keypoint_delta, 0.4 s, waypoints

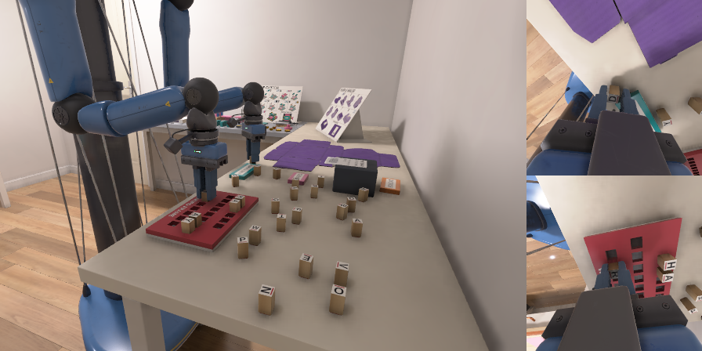R -132 253 602, 0 100 0, 94 0 -35, 17. L -33 260 962, 0 100 0, 46 0 -89, 27. Base. Camera 289, 1 32 95, 100 -2 0

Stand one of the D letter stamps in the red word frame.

R500499500485500505514500494 L499499500489500524513500476 B500500500
